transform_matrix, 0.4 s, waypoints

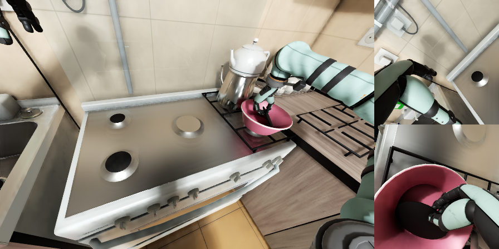R 488 -522 117, -27 -58 -77, 50 60 -63, 1, tips 13 40 102, 19 53 105, 4 55 104. L 562 115 345, -1 1 -100, -100 0 1, 81, tips 13 10 103, 18 -89 104, 3 -90 105. Camera 226 -36 401, 66 -33 -68, -37 -92 10
right matrix: -0.821 0.502 -0.272 0.488 0.556 0.596 -0.580 -0.522 -0.129 -0.627 -0.768 0.117; gripper: 0.001; thumb: 0.013 0.040 0.102; index: 0.019 0.053 0.105; middle: 0.004 0.055 0.104
left matrix: 0.003 -1.000 -0.005 0.562 -1.000 -0.003 0.006 0.115 -0.006 0.005 -1.000 0.345; gripper: 0.081; thumb: 0.013 0.010 0.103; index: 0.018 -0.089 0.104; middle: 0.003 -0.090 0.105

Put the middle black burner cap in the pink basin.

right matrix: -0.823 0.522 -0.223 0.488 0.553 0.648 -0.523 -0.519 -0.129 -0.554 -0.822 0.108; gripper: 0.007; thumb: 0.013 0.037 0.102; index: 0.018 0.057 0.105; middle: 0.003 0.058 0.104
left matrix: 0.003 -1.000 -0.005 0.561 -1.000 -0.003 0.006 0.115 -0.006 0.005 -1.000 0.346
